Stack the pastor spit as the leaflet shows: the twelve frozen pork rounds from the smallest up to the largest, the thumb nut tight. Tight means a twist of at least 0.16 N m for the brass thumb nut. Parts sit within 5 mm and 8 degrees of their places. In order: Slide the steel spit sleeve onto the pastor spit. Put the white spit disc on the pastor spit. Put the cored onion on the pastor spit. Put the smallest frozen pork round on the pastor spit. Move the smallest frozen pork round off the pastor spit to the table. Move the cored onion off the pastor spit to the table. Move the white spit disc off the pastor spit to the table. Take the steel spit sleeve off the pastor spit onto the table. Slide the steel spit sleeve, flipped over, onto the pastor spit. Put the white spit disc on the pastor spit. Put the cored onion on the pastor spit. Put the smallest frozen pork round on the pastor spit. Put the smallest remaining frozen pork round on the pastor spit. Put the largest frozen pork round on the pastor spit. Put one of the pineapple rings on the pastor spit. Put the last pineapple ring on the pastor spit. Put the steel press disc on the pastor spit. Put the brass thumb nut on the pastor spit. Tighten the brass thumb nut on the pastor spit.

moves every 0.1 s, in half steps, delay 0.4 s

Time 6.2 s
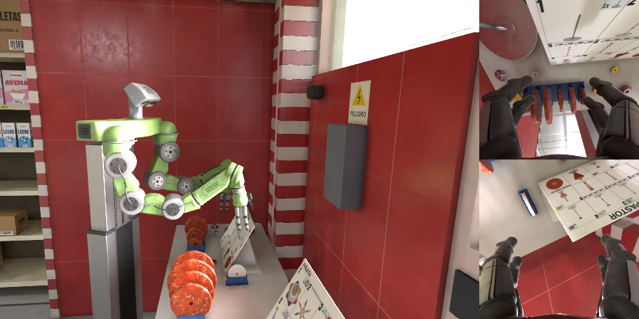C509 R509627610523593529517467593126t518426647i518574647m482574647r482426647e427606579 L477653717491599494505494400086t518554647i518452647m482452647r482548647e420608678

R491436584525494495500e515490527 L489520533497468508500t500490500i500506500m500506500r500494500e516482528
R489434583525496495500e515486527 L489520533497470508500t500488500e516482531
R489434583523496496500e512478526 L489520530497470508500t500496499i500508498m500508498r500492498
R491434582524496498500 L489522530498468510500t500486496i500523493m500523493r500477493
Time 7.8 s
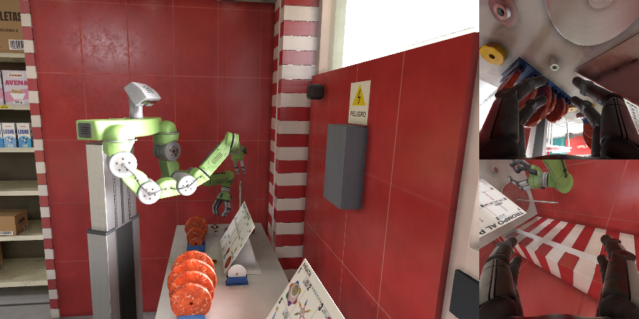C509 R503570685522551583503415552126t518426647i518574647m482574647r482426647e436586603 L469676744481592465585498448040t518528647i518472647m482472647r482528647e434602707

R483432554521496503500 L496510495
R483444541517496504500
R484462524511498501500
R486478512507500499500
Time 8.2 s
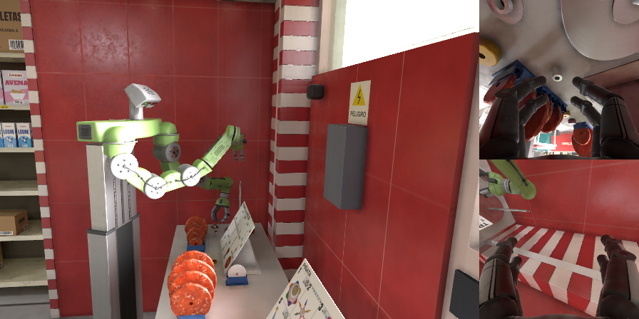C509 R501554702517538591502408538126t518426647i518574647m482574647r482426647e438576610 L467687746482590461591500459040t518528647i518472647m482472647r482528647e435605711

R491490505503500500500
hold
hold
hold
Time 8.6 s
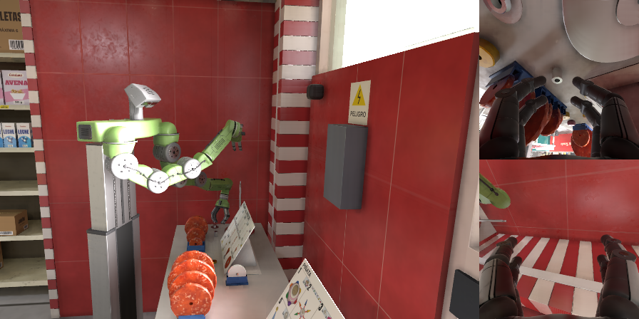C509 R498542712513527595503404527126t518426647i518574647m482574647r482426647e438570615 L467688746483591461592500460040t518528647i518472647m482472647r482528647e434606711

hold
R496498495
L495496497
R496498495
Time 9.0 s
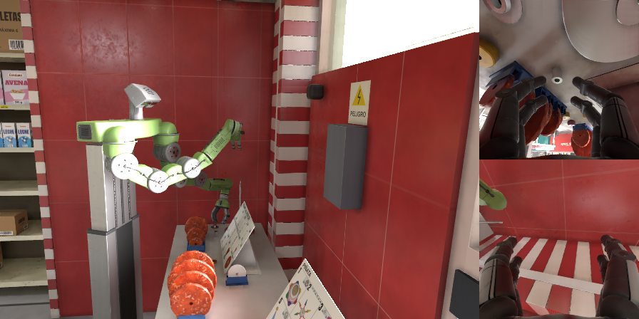C509 R497541713513526596504404526126t518426647i518574647m482574647r482426647e438569615 L467688745483591461592500460040t518528647i518472647m482472647r482528647e434606710

hold
L499496498
hold
L497498497
L496510495
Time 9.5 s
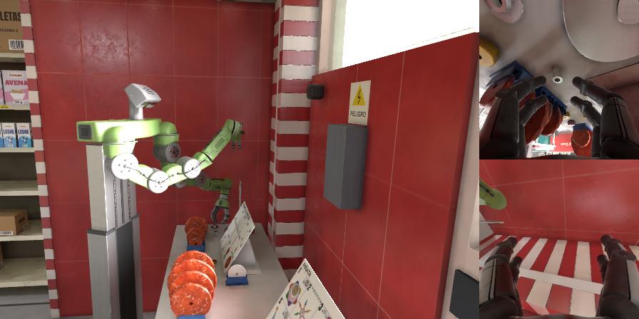C509 R497541712513526596504404526126t518426647i518574647m482574647r482426647e438570615 L467688745483591461592500460040t518528647i518472647m482472647r482528647e434606710

L492524494
L489542491
L488554489
L491552489
L495540491
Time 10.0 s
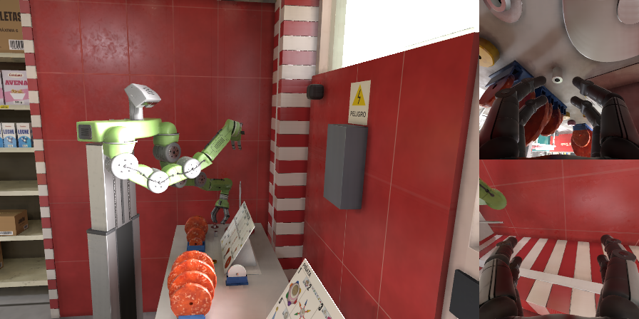C509 R498541712513526596504404526126t518426647i518574647m482574647r482426647e438570615 L467688745483591461592500460040t518528647i518472647m482472647r482528647e434606710

L495532491
L495524491t500497500i500503500m500503500r500497500
L493516492t500492500i500508500m500508500r500492500
L496510495t500488500i500512500m500512500r500488500
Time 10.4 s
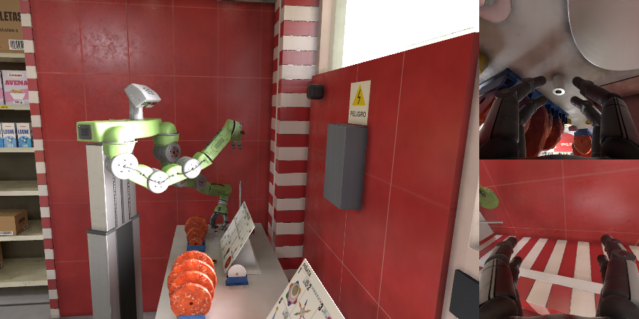C509 R497541712513526596504404526126t518426647i518574647m482574647r482426647e438570615 L465699743483590461592500460040t518528647i518472647m482472647r482528647e434611711

Lt500488500i500512500m500512500r500488500
R496498498 L499500498502500499500t500498499i500503499m500503499r500497499
R496498498 L497500497t500498498i500506497m500507497r500493497
Lt500496497i500509496m500512495r500488495
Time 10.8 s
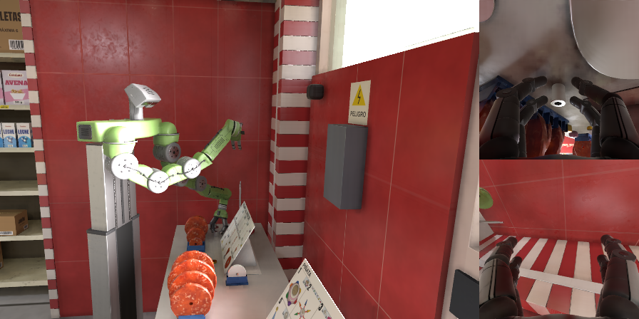C509 R498541712513526596504404526126t518426647i518574647m482574647r482426647e438570615 L465706742483590461592500460033t518524647i518475647m482475647r482525647e435613711

Lt500494497i500510496m500513495r500487495
Lt500496499i500506498
hold
L497496497
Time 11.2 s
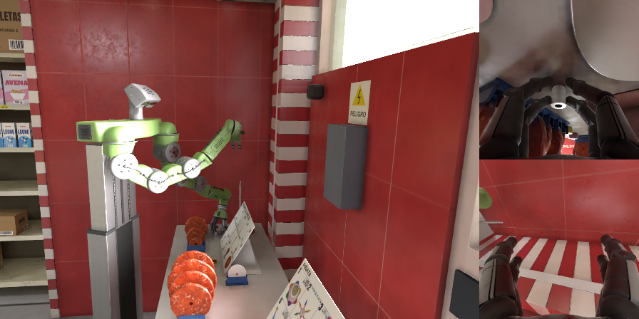C509 R497541712513526596504404526126t518426647i518574647m482574647r482426647e438570615 L465706742483591462592500460015t518516646i518484645m482481647r482519646e434613711

L497488497
L497478497
L499472498
L496474498
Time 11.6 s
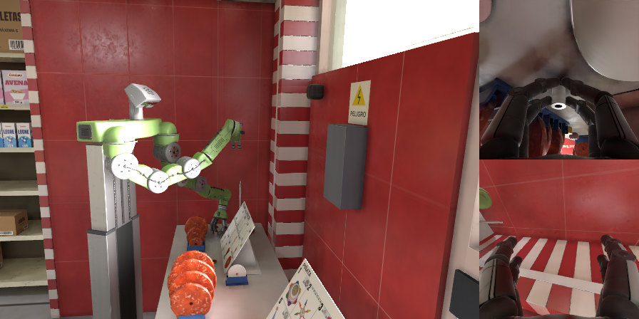C509 R497541712513526596504404526126t518426647i518574647m482574647r482426647e438570615 L465706742483591462592500460001t518510644i518493642m482482646r482518646e434614710

L496484498
hold
L499496498
hold
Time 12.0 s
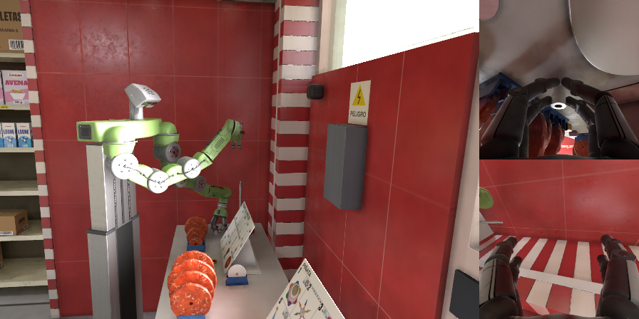C509 R497541712513526596504404526126t518426647i518574647m482574647r482426647e438570615 L465702742483591462592500460001t518510644i518493642m482482646r482518646e434613709

hold
hold
hold
hold
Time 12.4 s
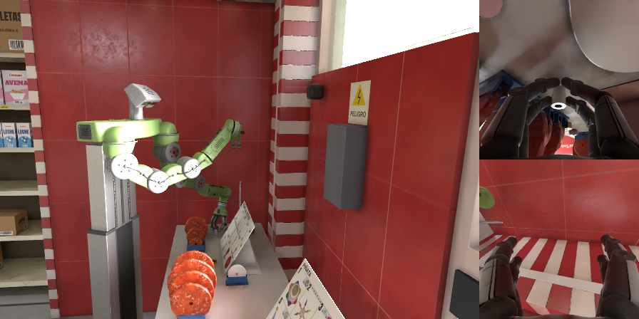C509 R497541712513526596504404526126t518426647i518574647m482574647r482426647e438570615 L465701742483591462592500460001t518510644i518493642m482482646r482518646e433612709

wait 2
L500486500500504497500
L501470502502508496500
L503452503501518492500
L505440503501528486500
L505436503503534485500
L503438500503536485500
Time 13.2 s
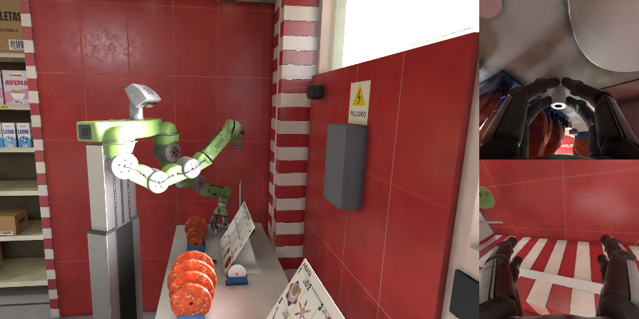C509 R497541712513526596504404526126t518426647i518574647m482574647r482426647e438570615 L465701742483591462591499459001t518510644i518493642m482482646r482518646e433612709

L503444500501536486500
L503448497502534487500
L503450497502534487500
L502450499502536487500
